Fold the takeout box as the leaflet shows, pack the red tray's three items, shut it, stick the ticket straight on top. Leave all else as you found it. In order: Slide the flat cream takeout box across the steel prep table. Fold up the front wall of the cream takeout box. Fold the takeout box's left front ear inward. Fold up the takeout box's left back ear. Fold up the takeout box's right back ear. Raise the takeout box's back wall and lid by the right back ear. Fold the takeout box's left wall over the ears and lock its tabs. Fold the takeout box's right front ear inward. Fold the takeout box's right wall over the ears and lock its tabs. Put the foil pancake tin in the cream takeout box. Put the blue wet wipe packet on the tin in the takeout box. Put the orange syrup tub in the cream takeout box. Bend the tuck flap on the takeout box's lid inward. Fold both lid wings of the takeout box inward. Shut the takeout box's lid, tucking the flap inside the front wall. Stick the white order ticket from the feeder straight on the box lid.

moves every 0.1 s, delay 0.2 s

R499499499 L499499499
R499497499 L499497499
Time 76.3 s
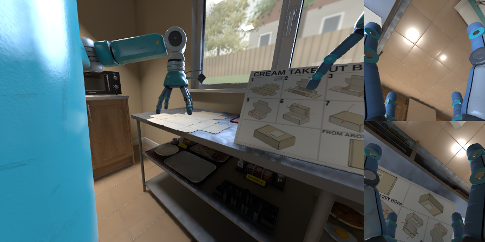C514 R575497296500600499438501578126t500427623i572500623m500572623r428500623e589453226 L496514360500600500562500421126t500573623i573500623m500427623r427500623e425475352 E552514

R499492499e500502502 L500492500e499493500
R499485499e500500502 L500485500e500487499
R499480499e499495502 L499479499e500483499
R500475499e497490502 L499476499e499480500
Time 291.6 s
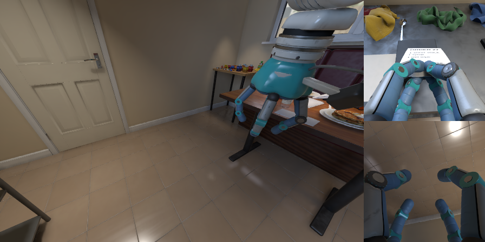C531 R543534306500599514420492559050t500469623i532500623m500532623r469500623e610456286 L313542261416539461445434551001t500507623i507500623m500492623r492500623e357462241 E500531

L534493553500525500500
L536493552500525500500
L540493549500526500500e509499520
L543493546500526500500e509498519
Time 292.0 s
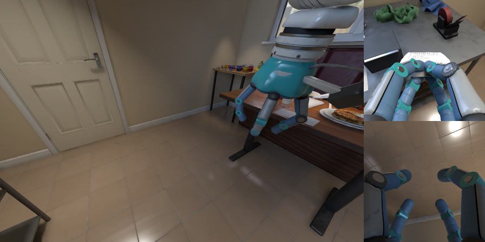C531 R543534306500599514420492559050t500469623i532500623m500532623r469500623e610456286 L328539286408539495469434568001t500507623i507500623m500492623r492500623e359461247 E500531

L546493542500524500500
L550493538500522500500
L553493535500520500500
L555493531500519499500
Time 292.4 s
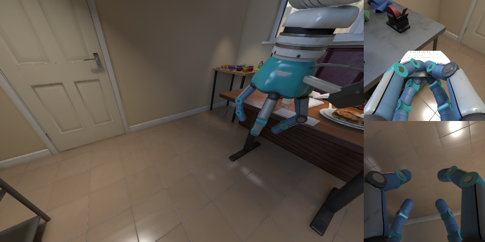C531 R543534306500599514420492559050t500469623i532500623m500532623r469500623e610456286 L347536307413538530497434575001t500507623i507500623m500492623r492500623e363461255 E500531

L557493527500519499500
L559493524500518500500t500494497m501505498e519501526
L560494521500518500500e520501526
L561494519500518499500e522500525
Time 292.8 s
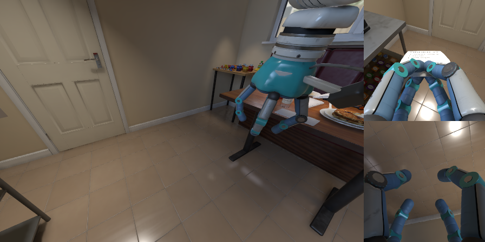C531 R543534306500599514420492559050t500469623i532500623m500532623r469500623e610456286 L372533322426539555519434573001t500507623i507500623m500492623r492500623e368461265 E500531

L562494515500518499500
L563494512500518500500
L563494508500518500500
L563494504500519500500
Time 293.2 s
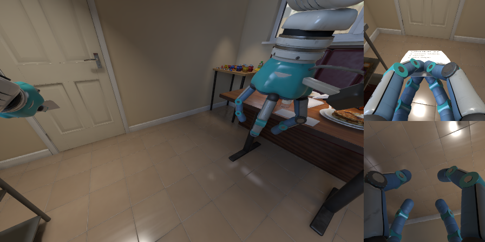C531 R543534306500599513420492559050t500469623i532500623m500532623r469500623e610456286 L400531331444539573538434565001t500507623i507500623m500492623r492500623e378462276 E500531

L564494500500518500500
L564495497499518500500
L563495493499518500500
L563494489500517499500e535501517
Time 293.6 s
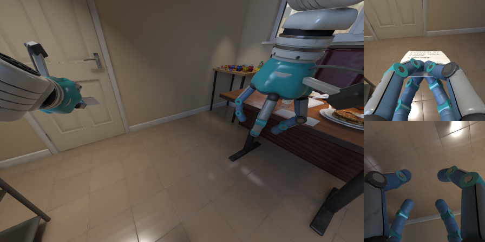C531 R543534306500599513420492559050t500469623i532500623m500532623r469500623e610456286 L429529334466539586554434552001t500507623i507500623m500492623r492500623e390464286 E500531

L563494485500517499500
L562495482499517500500
L562495482499517500500
L561495482500516500500
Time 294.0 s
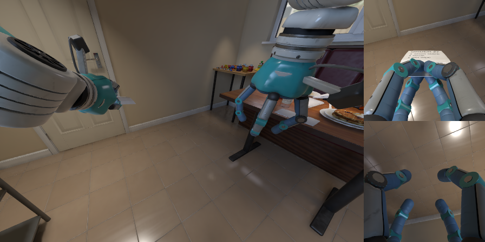C531 R543534306500599513420492559050t500469623i532500623m500532623r469500623e610456286 L457527329490540591566434536001t500507623i507500623m500492623r492500623e405464293 E500531

L557495483500515500500
L550496485500514500500
L538497489500511500500
L525497493500507500500
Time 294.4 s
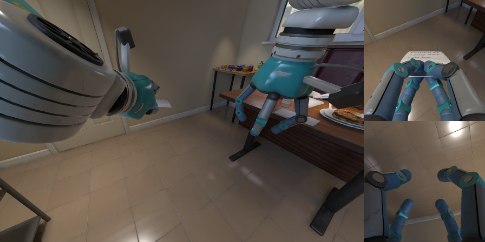C531 R543534306500599514420492559050t500469623i532500623m500532623r469500623e610456286 L484525322512541591573435520001t500507623i507500623m500492623r492500623e422465297 E500531

L512498496
hold
hold
hold
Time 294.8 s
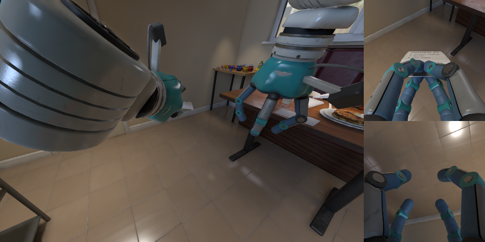C531 R543534306500599513420492559050t500469623i532500623m500532623r469500623e610456286 L497525318522541589575435511001t500507623i507500623m500492623r492500623e429465298 E500531

Lr505500498
hold
L499498499
hold
L500498499
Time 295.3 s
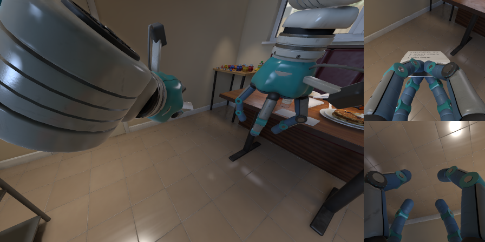C531 R543534306500599513420492559050t500469623i532500623m500532623r469500623e610456286 L497525318522541589575435511001t500507623i507500623m500492623r492500624e429466298 E500531

hold
hold
B498500501
B494500504
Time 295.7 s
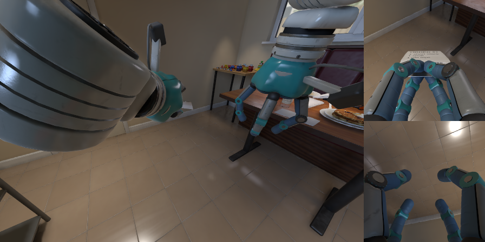C531 R543534306500599513420492559050t500469623i532500623m500532623r469500623e610456286 L497525318522541589575435511002t500507623i507500623m500492623r492500624e429465298 E500531

B488500509
B481500515
B474500519
B467500524
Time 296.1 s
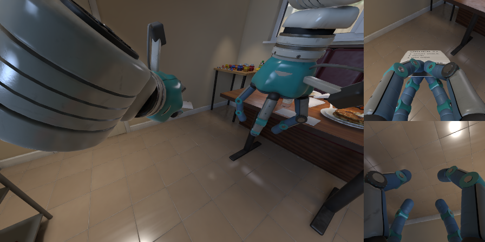C531 R543534306500599513420492559050t500469623i532500623m500532623r469500623e610456286 L497525318522541589575435511002t500507623i507500623m500492623r492500624e429465297 E500531

B461501529
L499498498 B456501534
B451501542
R499498499 B446501547
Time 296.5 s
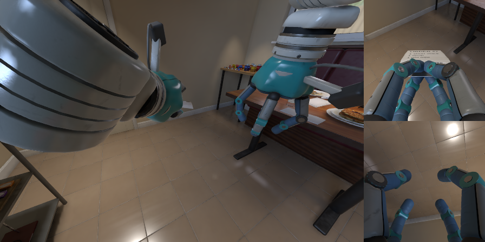C531 R543534306500599513420492559050t500469623i532500623m500532623r469500623e610456286 L497525318522541589575435511002t500507623i507500623m500492623r492500624e429465298 E500531

B442501553
B438501559
R499499499 B435501564
L499499499 B432501568
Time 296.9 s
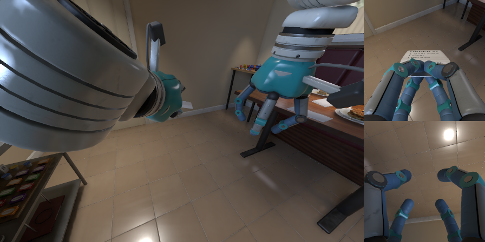C531 R543534306500599513420492559050t500469623i532500623m500532623r469500623e610456286 L496525318522541589575435511002t500507623i507500623m500492623r492500624e429465298 E500531

B430501572
B428501573
B427501574
B427501575
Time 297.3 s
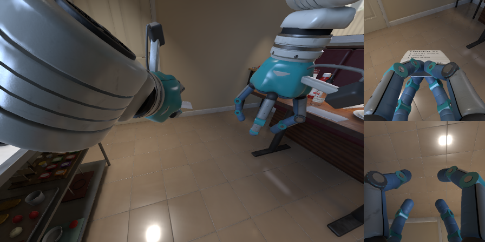C531 R543534306500599514420492559050t500469623i532500623m500532623r469500623e609456287 L496525318522541589575435511002t500507623i507500623m500492623r492500624e429465298 E500531

B428501575
B429501574
B431502572
B434502569
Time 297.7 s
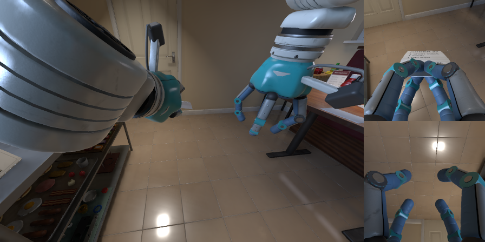C531 R543534306500599514420492559050t500469623i532500623m500532623r469500623e609456287 L496525318522541589575435511002t500507623i507500623m500492623r492500624e429465298 E500531

B437503569
B441503566
B446503564
B451503561
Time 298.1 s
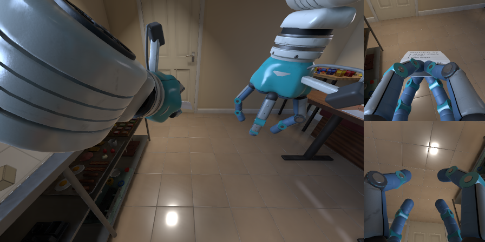C531 R543534306500599514420492559050t500469623i532500623m500532623r469500623e609456287 L496525318522541589575435511002t500507623i507500623m500492623r492500624e429465298 E500531

B457504557
B463504552
L501499501 B469505549
R501499500 B476505545
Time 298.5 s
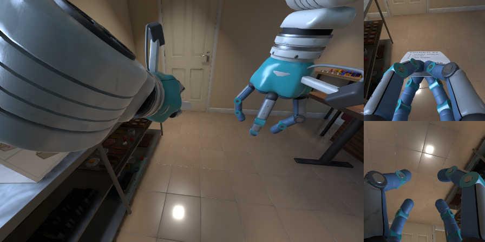C531 R543534306500599514420492559050t500469623i532500623m500532623r469500623e609456287 L496525318522541589575435511002t500507623i507500623m500492623r492500624e429465298 E500531

B482506541
B489506532
hold
hold
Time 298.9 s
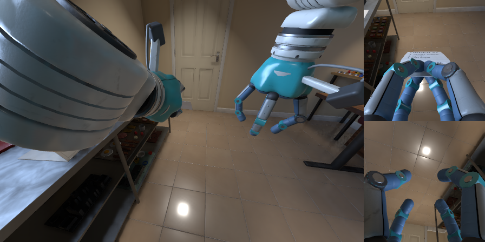C531 R543534306500599514420492559050t500469623i532500623m500532623r469500623e610456287 L496524318522541589575435511002t500507623i507500623m500492623r492500624e429465298 E500531

R501500501 L502500501
hold
hold
hold
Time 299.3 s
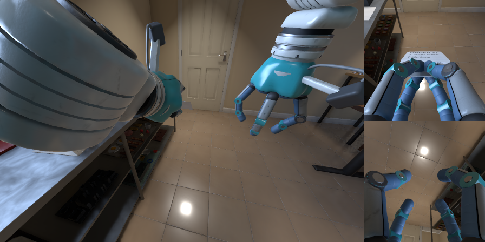C531 R543534306500599513420492559050t500469623i532500623m500532623r469500623e610456286 L496525318522541589575435511002t500507623i507500623m500492623r492500624e429465297 E500531

hold
hold
R500498498
hold
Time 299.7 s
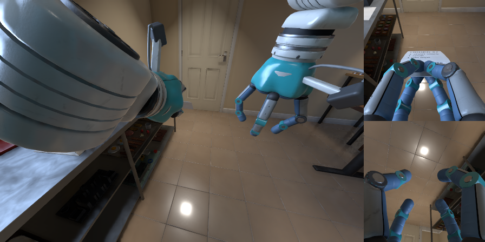C531 R543534306500599513420492559050t500469623i532500623m500532623r469500623e610456286 L497525318522541589575435511002t500507623i507500623m500492623r492500624e429465298 E500531

B500500500
R500499500 B500500503
B502500508
B503500514
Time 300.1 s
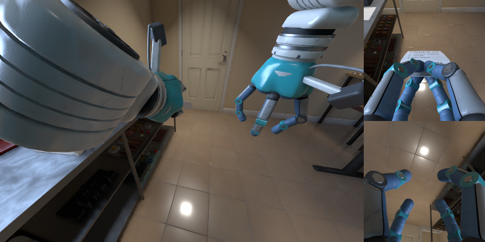C531 R543534306500599513420492559050t500469623i532500623m500532623r469500623e610456286 L497525318522541589575435511002t500507623i507500623m500492623r492500624e429465298 E500531

B503501520
B503501525
B503502529
L499499499 B503504534
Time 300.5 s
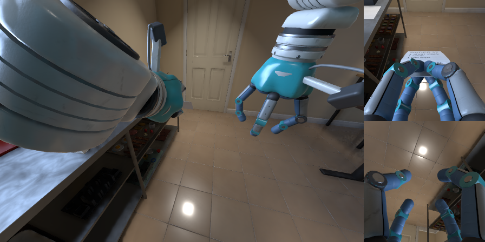C531 R543534306500599513420492559050t500469623i532500623m500532623r469500623e610456286 L497525318522541589575435511002t500507623i507500623m500492623r492500624e429465298 E500531

R499499500 B504505540
B505506545
B505507548
R500499500 L500499500 B506509552
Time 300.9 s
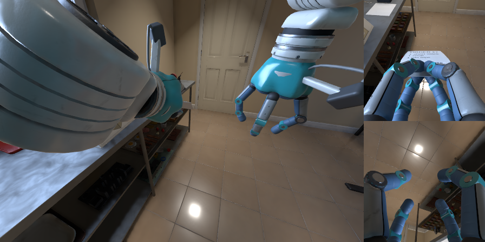C531 R543534306500599514420492559050t500469623i532500623m500532623r469500623e610456287 L496525318522541589575435511002t500507623i507500623m500492623r492500624e429466298 E500531

B507511556
Lr505499497 B508513558
B509515561
B509517562
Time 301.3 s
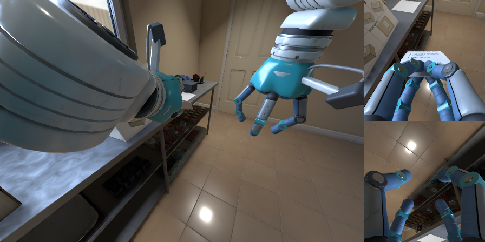C531 R543534306500599514420492559050t500469623i532500623m500532623r469500623e609456287 L496525318522541589575435511002t500507623i507500623m500492623r492500624e429466298 E500531

L499499500 B509519561
R499499500 B509522562
B510524561
B510527560
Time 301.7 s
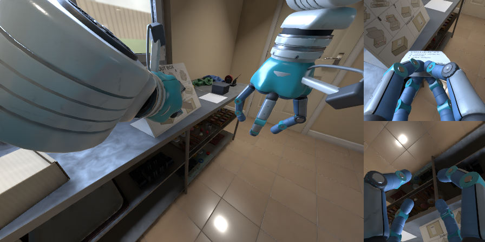C531 R543534306500599514420492559050t500469623i532500623m500532623r469500623e609456287 L496525318522541589575435511001t500507623i507500623m500492623r492500623e429465298 E500531

B509529561
B509532561
B509535561
B509537562
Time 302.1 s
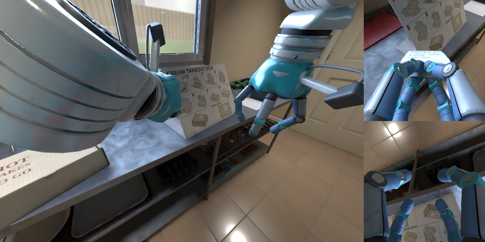C531 R543534306500599514420492559050t500469623i532500623m500532623r469500623e609456287 L496525318522541589575435511001t500507623i507500623m500492623r492500623e429465298 E500531

B508540563
L499499500 B508543562
B508546560
B507548559
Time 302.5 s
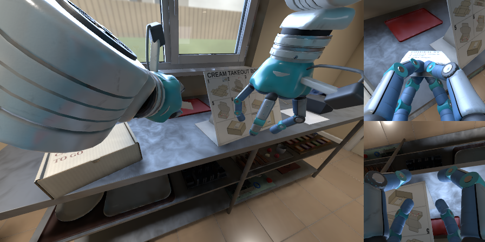C531 R543534306500599514420492559050t500469623i532500623m500532623r469500623e609456287 L496525318522541589575435511001t500507623i507500623m500492623r492500623e429465298 E500531

B506551557
B506554554
B506557552
R499499500 B505559550
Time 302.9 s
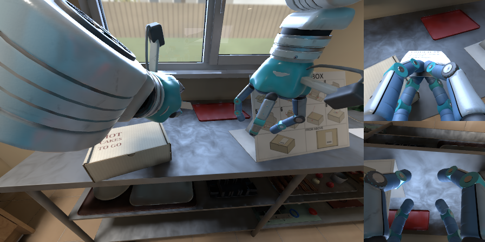C531 R543534306500599513420492559050t500469623i532500623m500532623r469500623e609456287 L496525318522541589575435511001t500507623i507500623m500492623r492500623e429465298 E500531

B505562546
B505564541
B506567537
B508569533
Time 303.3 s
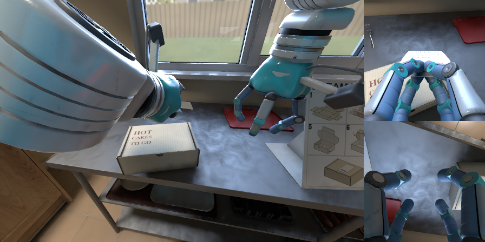C531 R542534306500599513420492559050t500469623i532500623m500532623r469500623e609456287 L496525318522541589575435511001t500507623i507500623m500492623r492500623e429465298 E500531

B511571529
B511572525
B511573521
B510575515
